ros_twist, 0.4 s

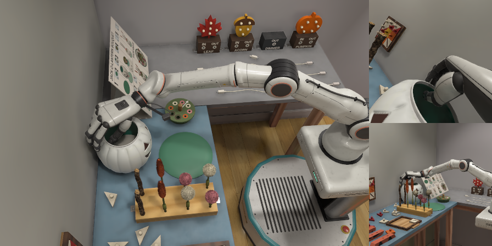R 978 -27 169, 51 29 -81, 69 42 59, 29, tips 21 40 177, 34 90 178, 9 90 178, -14 57 94, -30 55 85. Base. Camera 763 539 1057, -8 -58 -81, -100 9 3

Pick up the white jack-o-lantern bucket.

twist: {linear: {x: 0.006, y: 0.005, z: -0.007}, angular: {x: 0.00, y: 0.00, z: 0.00}}
gripper: {position: 0.014}
thumb: {thumb_x: 0.000, thumb_y: 0.015, thumb_z: 0.000}
index: {index_x: 0.000, index_y: -0.018, index_z: 0.000}
middle: {middle_x: 0.000, middle_y: -0.016, middle_z: 0.000}
ring: {ring_x: 0.000, ring_y: 0.000, ring_z: 0.000}
little: {little_x: 0.000, little_y: 0.000, little_z: 0.000}
cmd_vel: {linear: {x: 0.000, y: 0.000}, angular: {z: 0.000}}
